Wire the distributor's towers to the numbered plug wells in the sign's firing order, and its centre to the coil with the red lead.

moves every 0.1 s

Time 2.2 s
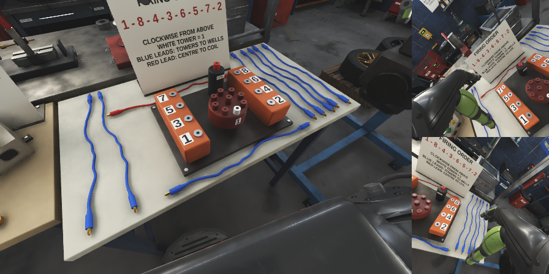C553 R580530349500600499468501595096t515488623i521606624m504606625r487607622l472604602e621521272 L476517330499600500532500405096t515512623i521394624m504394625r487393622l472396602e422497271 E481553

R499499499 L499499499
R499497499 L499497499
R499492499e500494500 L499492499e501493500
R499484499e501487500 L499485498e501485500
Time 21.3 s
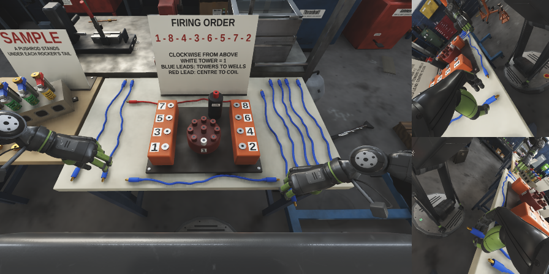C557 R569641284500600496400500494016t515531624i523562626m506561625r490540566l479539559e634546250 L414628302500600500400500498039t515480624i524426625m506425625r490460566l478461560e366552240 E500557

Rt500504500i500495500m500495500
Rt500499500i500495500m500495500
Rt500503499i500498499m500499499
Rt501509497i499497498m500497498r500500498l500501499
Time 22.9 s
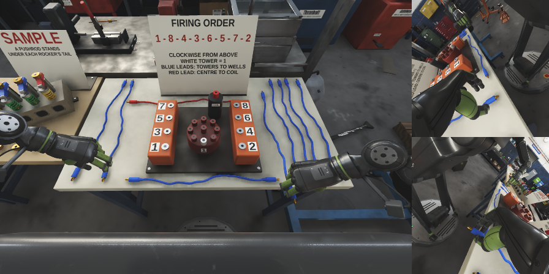C557 R562627284488599501402489486008t515535624i524558625m505557625r490541558l478541552e633565232 L414628302500600500400500498039t515480624i524426625m506425625r490460566l478461560e366552241 E500557

R474471502507491513500e500499507
R472472503507491514500r500501499e503490513
R473475504507492512500e503487518
R477480505507494510500e502484519
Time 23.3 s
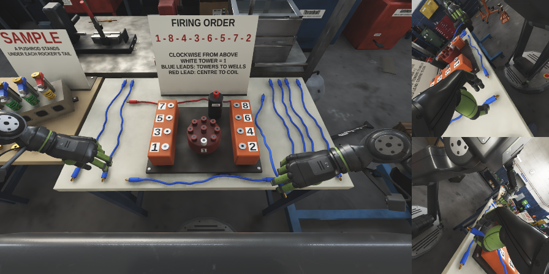C557 R550615285469595508408473471008t515535624i525558625m506558625r490542556l478541551e634562237 L414628302500600500400500498039t515480624i524426625m506425625r490460566l478461560e366552240 E500557

R480483505506496508500r499502499e500501511
R479483506506496508500
R472479509509496510500
R466475513511496510500
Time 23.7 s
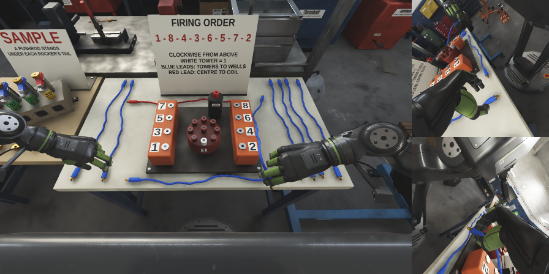C557 R538607288456589516415465462008t515535624i525558625m506558625r490543556l478541551e632570241 L414628302500600500400500498039t515480624i524426625m506425625r490460566l478461560e366552240 E500557

R464475516512496509500
R464476518514497508500
R464477520515499507500
R465479522515500506500
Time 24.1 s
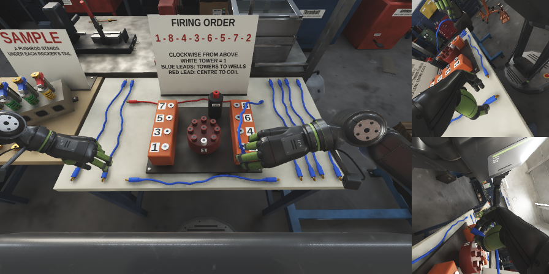C557 R522596297445578530421464451008t515535624i525558625m506558625r490543556l478541551e623588254 L414628302500600500400500498039t515480624i524426625m506425625r490460566l478461560e366552240 E500557

R467481524516502505500
R470484524516504503500
R472486524517505502500
R475488525517507501500
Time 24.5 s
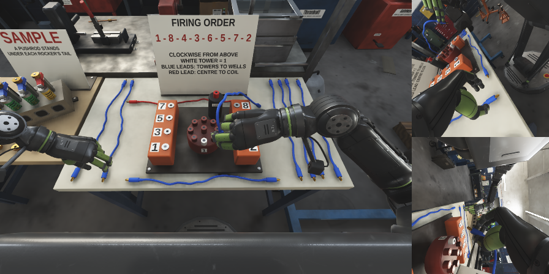C557 R508589308444566550420472446008t515535624i525558625m506558625r490543556l478541551e612596269 L414628302500600500400500498039t515480624i524426625m506425625r490460566l478461560e367552240 E500557

R479491525517508500500
R483494523516509500500
R487496522516510499500
R490498521516511499500i494475487
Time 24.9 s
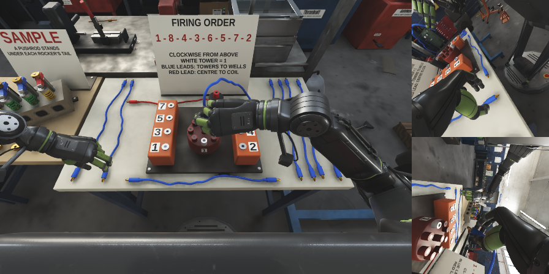C557 R499586320452551571414485452008t515535624i525558625m506558625r490543556l478541551e603601276 L414628302500600500400500498039t515480624i524426625m506425625r490460566l478461560e367552240 E500557

R493501520515512499500
R495504518514513499500
R497506517513514499500
R499507515513514498500
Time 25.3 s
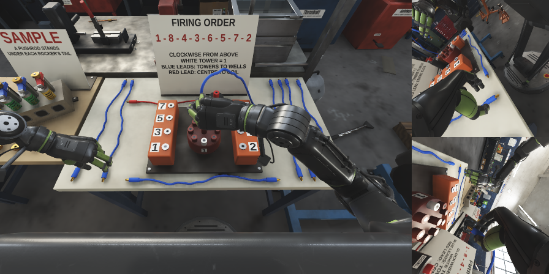C557 R497586329467535588406494467007t515535624i522558625m506557625r490543556l478541551e594609275 L414628302500600500400500498039t515480624i524426625m506425625r490460566l478461560e367552240 E500557

R501509514512514498500e476525480
R502511513511514499500
R503511511510514500500
R503511509509513500500
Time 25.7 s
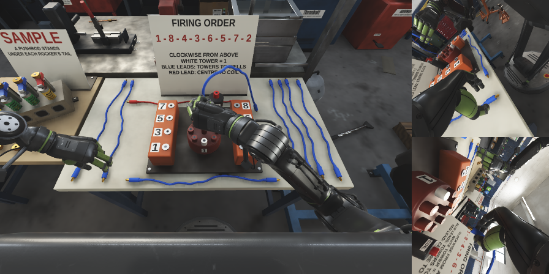C557 R498590336487520597401499487007t515535624i522558625m506557625r490543556l478541551e584619265 L414628302500600500400500498039t515480624i524426625m506425625r490460566l478461560e367552240 E500557

R502511507508511499500
R501508505506508499500
R501504503503504500500
R502501500
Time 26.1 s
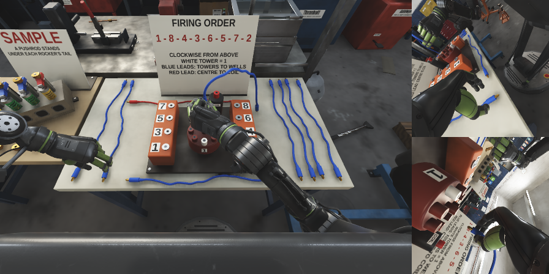C557 R498593339499512599400500499007t515535624i522558625m506557625r490543556l478541551e577624258 L414628302500600500400500498039t515480624i524426625m506425625r490460566l478461560e367552240 E500557

hold
hold
hold
R500509501
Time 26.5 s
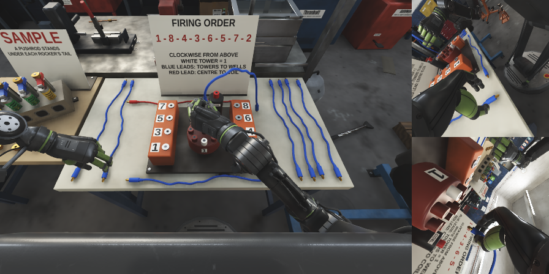C557 R498594339499512599400500499007t515535624i522558625m506557625r490543556l478541551e578624258 L414628302500600500400500498039t515480624i524426625m506425625r490460566l478461560e367552240 E500557

R500519503
R501522502
R501519501
R501514500500500501500t504543474
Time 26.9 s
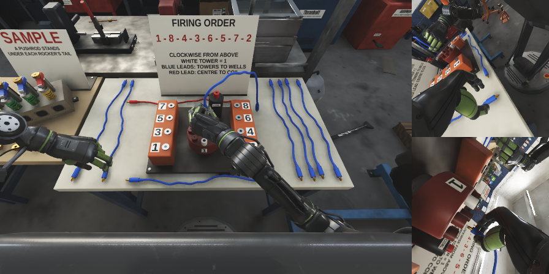C557 R498602340499512599400500499007t515535624i522558625m506557625r490543556l478541551e579625253 L414628302500600500400500498039t515480624i524426625m506425625r490460566l478461560e367552240 E500557

R501509499
R501507499
R501506499
R502506499
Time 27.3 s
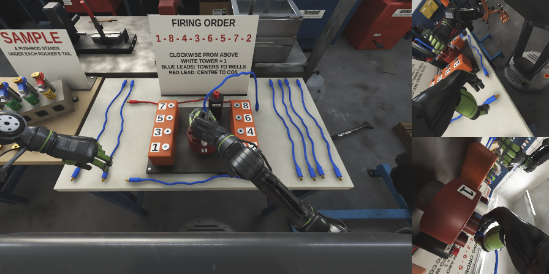C557 R498606340499512599400499499007t514535624i522558625m506557625r490543556l478541551e579625251 L414628302500600500400500498039t515480624i524426625m506425625r490460566l478461560e367552240 E500557

R504508499
hold
R503506500
hold
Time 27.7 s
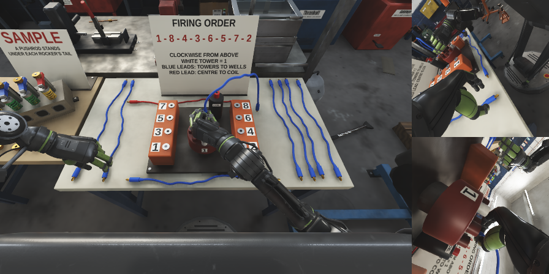C557 R499607340499511599400498499007t514535623i522558625m505557625r490543556l478541551e580625250 L414628302500600500400500498039t515480624i524426625m506425625r490460566l478461560e367552241 E500557

hold
hold
hold
R504509500
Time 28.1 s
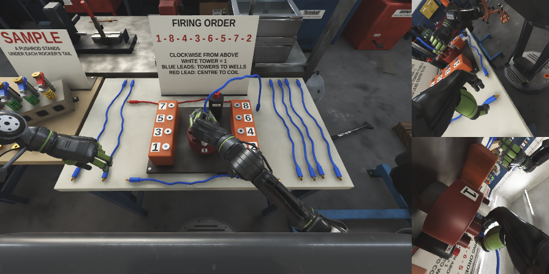C557 R499607340499511599400498499007t514535623i522558625m505557625r490543556l478541551e580625250 L414628302500600500400500498039t515480624i524426625m506425625r490460566l478461560e367552241 E500557

R504511501
R505512501
R506514501
R506516501t508543474i497475488
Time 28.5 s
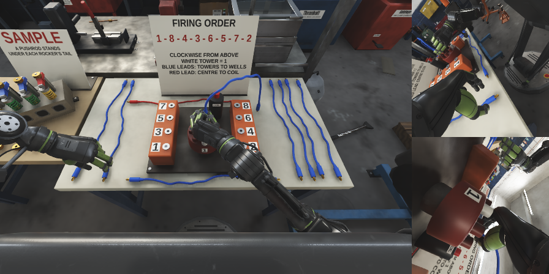C557 R499608340498510600400497499007t513536623i522559625m505558625r490543556l478541551e580625249 L414628302500600500400500498039t515480624i524426625m506425625r490460566l478461560e367552241 E500557

R507519502
R508521502
R508523502
R509523503
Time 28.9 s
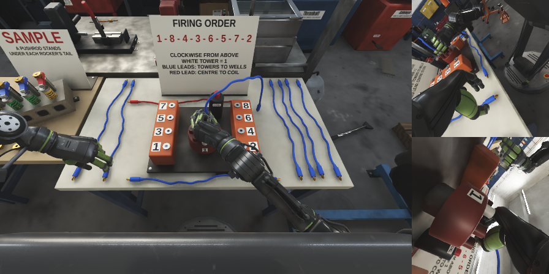C557 R499609341498508600400496498007t513536623i523559626m505558625r490543556l478541551e581625249 L415628302500600500400501498039t515480624i524426625m506425625r490460566l478461560e367552241 E500557

R510522503
R509522503
R507519502494501496500
R506518502495501496500
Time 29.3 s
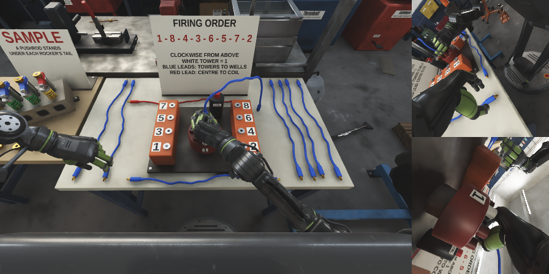C557 R500610341498509600400497498007t513538622i523561626m505561626r490543556l478541551e582625249 L415628302500600500400501498039t515480624i524426625m506425625r490460566l478461560e368552241 E500557

R505518502497502497500
R504512501
R503506500
R502500500
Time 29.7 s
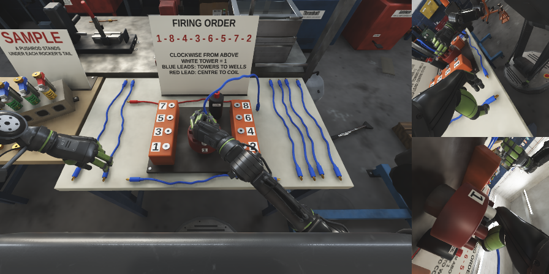C557 R499609341499510599400498499007t514538623i524561626m505560626r490543556l478541551e580625249 L415628302500600500400500498039t515480624i524426625m506425625r490460566l478461560e367552241 E500557

R501495500498500498500
R501495499
R501496499
hold
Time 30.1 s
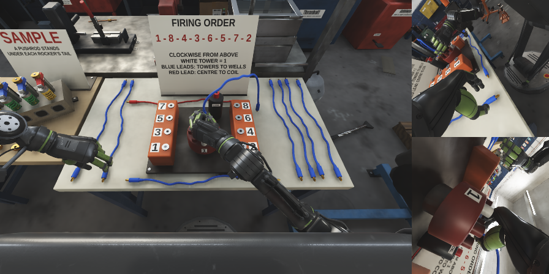C557 R498609340499512599400499499007t516538623i524560626m506560626r490543556l478541551e580625250 L414628302500600500400500498039t515480624i524426625m506425625r490460566l478461560e367552240 E500557

hold
R501498499t502523490i497486495m499487494
Rt499500500i499500500m500499500
Rt500498500i500502500m500502500
R501498498t500496500i500504500m500504500
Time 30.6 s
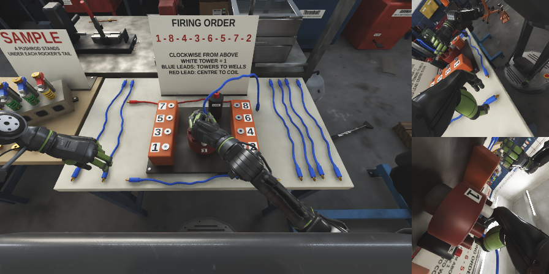C557 R498608340499512599400499499012t516535623i524563626m506562627r490543556l478541551e580625250 L414628302500600500400500498039t515480624i524426625m506425625r490460566l478461560e367552240 E500557

R501498497t500490500i500509499m500510499r500499502l500499501
R501498493t499479500i500517498m500519498r501496504l501497503
R503494485500499501500t499483501i500513499m500514499r500499505l501498505
R506490476501496502500t499490501m500507500r500499503
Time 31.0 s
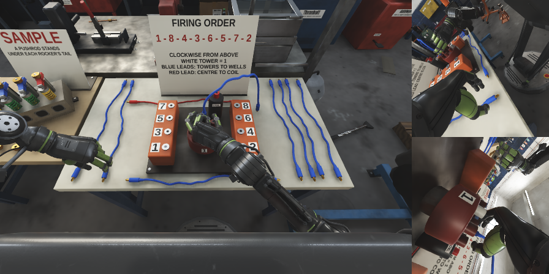C557 R499606335498511599400498498046t515517624i524578625m506578625r490541560l479539554e580625248 L414628302500600500400500498039t515480624i524426625m506425625r490460566l478461560e367552240 E500557

R514489468502492504500i500501500r500501505
R524490466503488506500l500501503
R536493474504486506500
R545496486504487505500r500500502l500500503
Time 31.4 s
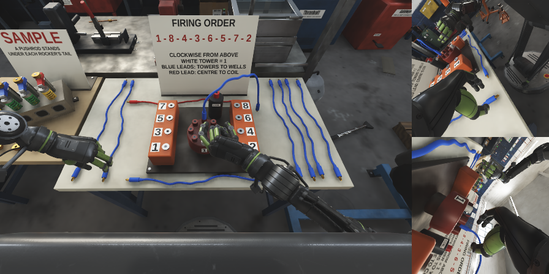C557 R510603323479506598402491480046t515516624i524578625m506578626r490541564l478540558e602615241 L414628302500600500400500498039t515480624i524426625m506425625r490460566l478461560e367552241 E500557

R550500501504488503500
R550503515504491500500r500499501
R548505525503493496500r500499501
R546508529502494494500
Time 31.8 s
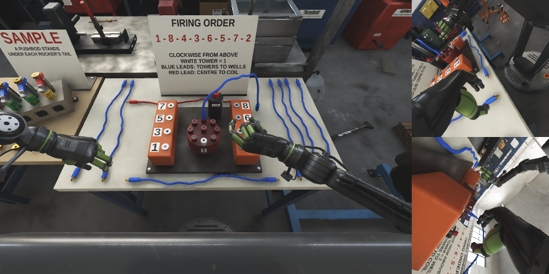C557 R530605330466503594406495466046t515516624i524578625m506578626r490540566l478539559e623591243 L414628302500600500400500498039t515480624i524426625m506425625r490460566l478461560e366552240 E500557

R544510532501495492500
R540511533500495490500
R539513533500493489500
R537516533499492488500
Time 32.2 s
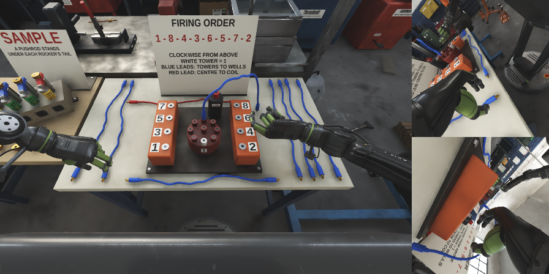C557 R547612344457508590410509456046t515516624i524578625m506578626r490540566l478539559e629576253 L414628302500600500400500498039t515480624i524426625m506425625r490460566l478461560e366552240 E500557

R532518531499491487500
R528518529499490487500
R524520527498489487500
R520520525498488488500
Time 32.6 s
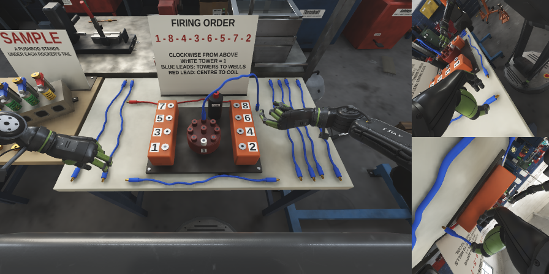C557 R558621357445519581422524442046t515516624i524578625m506578626r490540566l478539559e626575265 L414628302500600500400500498039t515480624i524426625m506425625r490460566l478461560e366552240 E500557

R514520522498488489500
R509518519499490490500
R502517517499493493500
R497514514499495496500
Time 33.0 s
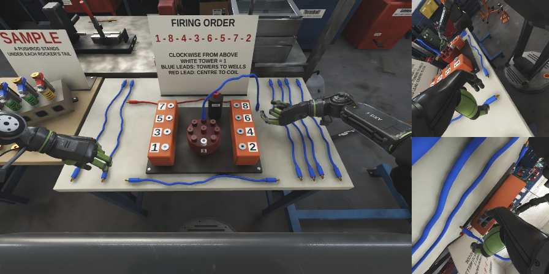C557 R560630365437528572435532431046t515516624i524578625m506578626r490540566l478539559e618578277 L414628302500600500400500498039t515480624i524426625m506425625r490460566l478461560e366552240 E500557

R497508508
hold
hold
hold
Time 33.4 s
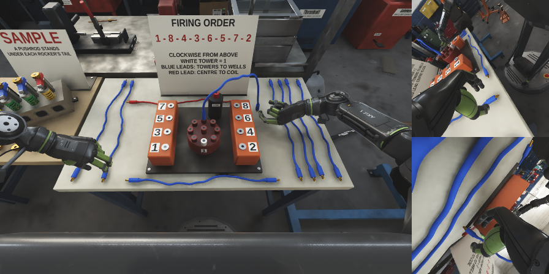C557 R560631366436529572436533430046t515516624i524578625m506578626r490540566l478539559e615579281 L414628302500600500400500498039t515480624i524426625m506425625r490460566l478461560e366552240 E500557

hold
hold
R494503505t500505500i500496501m501495500
R487507510
R486507510499500500500t500505500i499495500m500494500
